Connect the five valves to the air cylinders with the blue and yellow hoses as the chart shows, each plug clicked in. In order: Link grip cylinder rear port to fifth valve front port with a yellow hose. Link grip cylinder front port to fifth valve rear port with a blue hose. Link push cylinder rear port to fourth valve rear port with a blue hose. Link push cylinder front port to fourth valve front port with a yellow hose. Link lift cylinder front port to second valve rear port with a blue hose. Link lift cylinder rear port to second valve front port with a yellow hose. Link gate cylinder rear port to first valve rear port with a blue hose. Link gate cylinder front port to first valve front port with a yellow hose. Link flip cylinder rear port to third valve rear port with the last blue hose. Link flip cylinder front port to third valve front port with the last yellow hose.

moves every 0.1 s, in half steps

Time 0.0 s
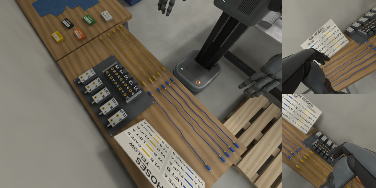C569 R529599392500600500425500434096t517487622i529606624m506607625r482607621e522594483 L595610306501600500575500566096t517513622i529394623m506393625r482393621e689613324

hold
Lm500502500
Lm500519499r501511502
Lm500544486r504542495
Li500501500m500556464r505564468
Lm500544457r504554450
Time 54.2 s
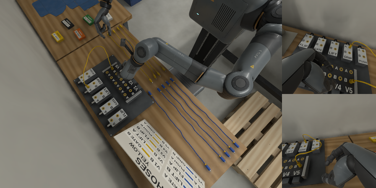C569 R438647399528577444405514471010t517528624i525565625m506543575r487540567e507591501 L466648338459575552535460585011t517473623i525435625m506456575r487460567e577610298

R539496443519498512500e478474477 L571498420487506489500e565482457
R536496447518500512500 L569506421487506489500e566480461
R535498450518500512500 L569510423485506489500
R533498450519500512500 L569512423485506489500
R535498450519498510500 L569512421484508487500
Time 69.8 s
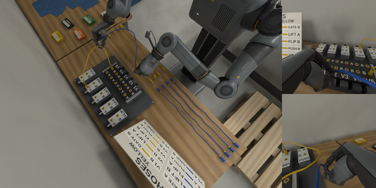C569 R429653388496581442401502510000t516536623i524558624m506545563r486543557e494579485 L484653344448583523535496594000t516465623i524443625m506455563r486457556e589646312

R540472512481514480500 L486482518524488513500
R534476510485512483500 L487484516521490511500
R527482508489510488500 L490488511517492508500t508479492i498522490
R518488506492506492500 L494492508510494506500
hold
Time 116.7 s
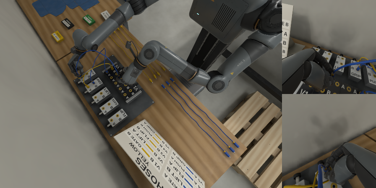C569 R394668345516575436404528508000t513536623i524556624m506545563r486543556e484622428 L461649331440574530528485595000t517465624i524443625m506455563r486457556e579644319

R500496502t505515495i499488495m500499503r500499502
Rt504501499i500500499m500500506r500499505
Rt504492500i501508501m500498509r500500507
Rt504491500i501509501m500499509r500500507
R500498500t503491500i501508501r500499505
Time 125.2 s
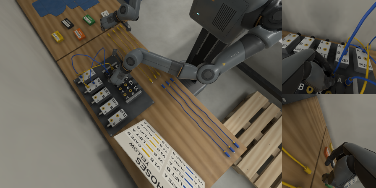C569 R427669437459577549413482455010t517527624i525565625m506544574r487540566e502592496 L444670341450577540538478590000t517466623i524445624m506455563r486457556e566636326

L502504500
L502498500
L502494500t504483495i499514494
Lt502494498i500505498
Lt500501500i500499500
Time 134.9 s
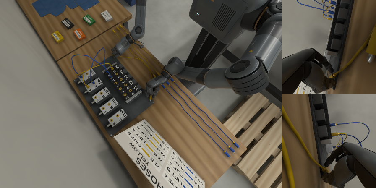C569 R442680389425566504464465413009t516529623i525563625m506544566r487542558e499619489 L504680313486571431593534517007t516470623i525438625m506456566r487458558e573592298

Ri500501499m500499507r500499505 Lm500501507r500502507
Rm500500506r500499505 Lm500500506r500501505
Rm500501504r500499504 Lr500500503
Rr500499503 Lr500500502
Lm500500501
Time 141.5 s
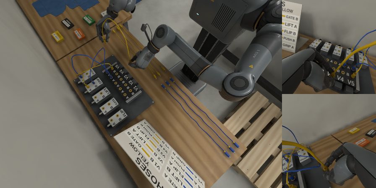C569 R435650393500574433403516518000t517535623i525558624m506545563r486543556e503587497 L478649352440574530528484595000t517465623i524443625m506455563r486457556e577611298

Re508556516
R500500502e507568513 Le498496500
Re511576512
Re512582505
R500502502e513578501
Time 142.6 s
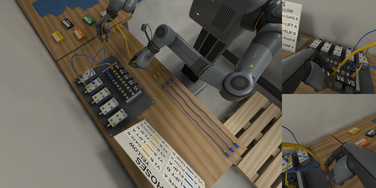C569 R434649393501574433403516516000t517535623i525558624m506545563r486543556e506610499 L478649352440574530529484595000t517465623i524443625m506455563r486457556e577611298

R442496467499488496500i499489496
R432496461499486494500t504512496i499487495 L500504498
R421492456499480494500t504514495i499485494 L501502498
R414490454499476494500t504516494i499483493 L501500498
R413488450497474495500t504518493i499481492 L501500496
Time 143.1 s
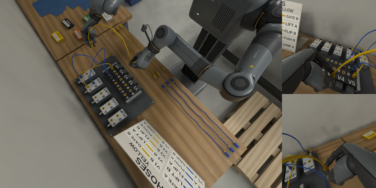C569 R415648382516573433402521500000t517536623i524558624m506545563r486543556e493614483 L478649351440574530528484595000t517465623i524443625m506455563r486457556e577611298

R416492447496476493500t504520493i498480491
R423498441499478494500 L501502496
R436508436499482496500 L503502495
R465534435500490498500 L503502495
R493556440500496500500
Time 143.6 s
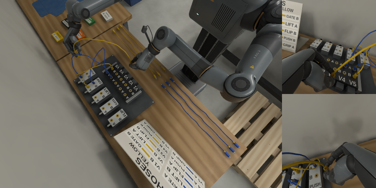C569 R398649366531570436405526482000t516536623i524558624m506545563r486543556e482617453 L478650350440574530528484595000t517465623i524443625m506455563r486457556e578611297

R511560452
R513552464
R512544474t505516494i498483493
R510532481t505510497i499489496
R506516490t505508498i499491497
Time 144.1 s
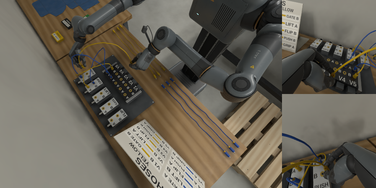C569 R400662357531570436405525481000t516536623i524558625m506545563r486543556e483622446 L478650350440574530528484595000t517465623i524443625m506455563r486457556e578611297

hold
Rt503509497
hold
hold
hold
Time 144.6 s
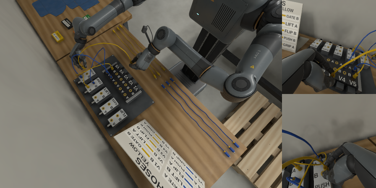C569 R401662356531570436405525482000t518535623i525558625m506545563r486543556e483623446 L478650350440574530528484595000t517465623i524443625m506455563r486457556e578611297

hold
hold
hold
R505504486497500505500
R508508475496500509500
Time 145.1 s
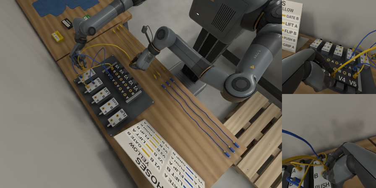C569 R401662355530570436405524481000t518535623i525558625m506545563r486543556e483623446 L478650350440574530529484595000t517465623i524443625m506455563r486457556e578611297

R510510475496500507500t501510497i499489496
R508510482495500505500t501509497i499490496
R504512491
R501514498499500502500 L500500500
R500512500
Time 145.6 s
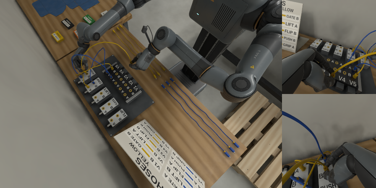C569 R402666351527570434404519481000t517535623i524558624m506545563r486543556e484626446 L478650350440574530528484595000t517465623i524443625m506455563r486457556e578611297

R500510500
R500508500
R500508500
R500510500
R500512500t503512497i499489496
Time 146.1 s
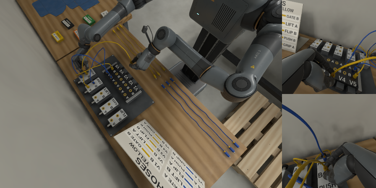C569 R402667351527570433404518481000t517534623i524557624m506545563r486543556e484627445 L478650350440574530529484595000t517465623i524443625m506455563r486457556e578611297

Rt503514496i499487495
Rt503516495i499485494
Rt503518494i499484493
Rt503520493i499482492
Rt503521492i499481491
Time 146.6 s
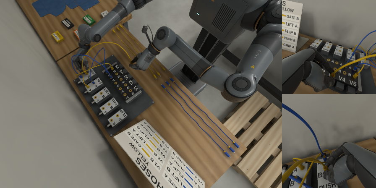C569 R402668351526570433404518481000t517535623i524557624m506545563r486543556e484627445 L478650350440574530528484595000t517465623i524443625m506455563r486457556e578611297

R500512500
R500516500
R499518502
R499522502
R498524500
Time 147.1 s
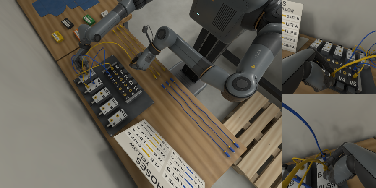C569 R402668351526569433404518481000t517535623i524557624m506545563r486543556e485627444 L479650350440574530529484595000t517465623i524443625m506455563r486457556e578611297

R500526500
R500528500
R499530502
R499530502
R499530502
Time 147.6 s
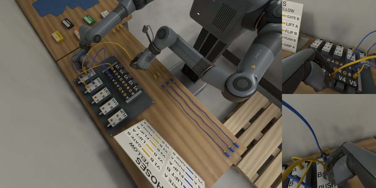C569 R402669351526569433403517480000t518534623i524556624m506545563r486543556e485627444 L479650350440574530529484595000t517465623i524443625m506455563r486457556e578611297

hold
hold
R500524502
hold
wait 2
R500514502
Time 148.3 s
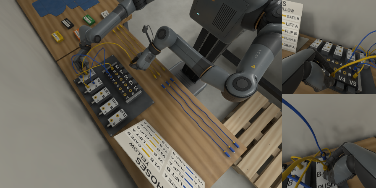C569 R402670351526569433404518480000t518535623i524557624m506545563r486543556e485628444 L479650350440574530529484595000t517465623i524443625m506455563r486457556e578611297

R500506502
R498502500
R500498500t502516495i499486495
R500496502t501506499i500495499
Rt501499500i500501500
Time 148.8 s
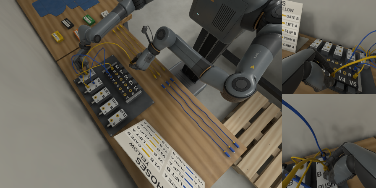C569 R402669351527570434404519481001t517534624i524558625m506545563r486543556e485627444 L478650350440574530528484595000t517465623i524443625m506455563r486457556e578611297

Rt501498500
Rt501498499i500501499
Rt500498500i500502500
R500500500t500496500i500504500
Rt500497500
Rt500497500m500499504r500499503
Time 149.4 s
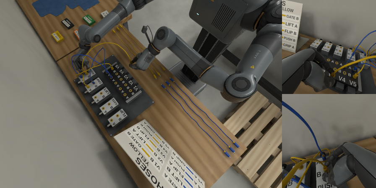C569 R402669351527570434404519481007t517530623i525562624m506545563r486543556e485627444 L478650350440574530528484595000t517465623i524443625m506455563r486457556e578611297

Ri500502500m500498507r500497506
R500498500m500499508r500497506
R496490509t500499500i500502500m500500506r500498507 L500500498
R491480521m500501505 L498500499
R486466534e492478525 L497500497
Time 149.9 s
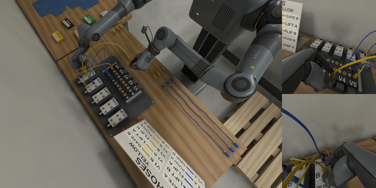C569 R401667353527570434404519481010t517528623i525565624m506544572r487540565e484626446 L478650350440574530528484595000t517465623i524443625m506455563r486457556e578611297

R482452542r500500502 L495500497
R479436549m500500501 L495502495500502500500
R481430554 L492502494
R494432566498498499500 L489502490
R511444576495498497500 L485502489502502500500
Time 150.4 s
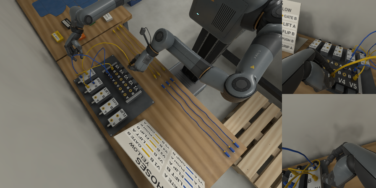C569 R397651367527569433404519480010t517528623i525565624m506544575r487540567e483619456 L476651348440574531529484594000t517465623i524443625m506455563r486457556e578611297

R532468585493498496500 L482502486502504500500
R551488586488496495500 L479502483504506501500e503490495
R561500586482494492500 L476500479506508500500e505492495
R561502586479492491500 L473498476506510500500t504490497i499511496e507496494
R560502584482492492500 L473498476506510500500i499510497e503498497
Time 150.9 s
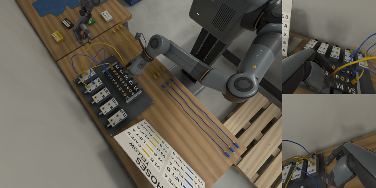C569 R409647390532559426405521475010t517528623i525565624m506544575r487540567e493618482 L470651344443573538535480591000t517465623i524443625m506455563r486457556e579610296

R562502583484494494500 L474498478504508501500e501496498
R562502583486496493500 L471510485502506501500t503491497e491502506
R559504580488496493500 L467524494502504501500e483512515
R545502563490496494500 L465540509t502490497i499512495e477520522
R532504545 L467550517t502488496i499513494e472524528
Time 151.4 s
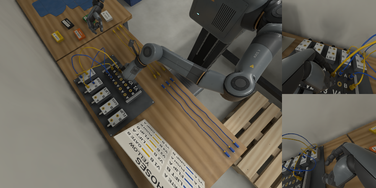C569 R425647409538549421407522469010t517528623i525565624m506544575r487540567e508616499 L462655341445571543540477589000t518466623i524443625m506455563r486457556e576612298

R520504530497496497500 L472544519t503485496i499515494
R515502519 L481532515t503483494i499517493
R509500510498498499500 L492516508t503485495i499515494
Lt502491497i499510496
Lt503492498
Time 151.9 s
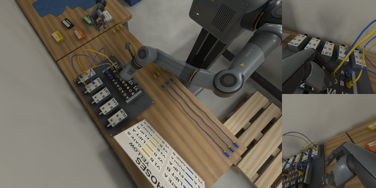C569 R428648414540547421408522467010t517528623i525565624m506544575r487540567e512618502 L457662344444571543540478589000t517465623i524443625m506455563r486457556e572615303

hold
L500500498
hold
hold
hold
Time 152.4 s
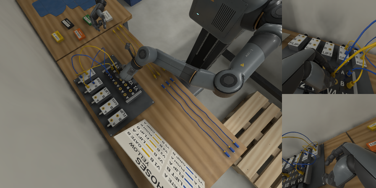C569 R428648414540547421408523467010t517528623i525565624m506544575r487540567e512618502 L457663344444571543540478589000t517466623i524443625m506455563r486457556e572615303

hold
hold
hold
L490506509
L479512516500500498500
L478514518
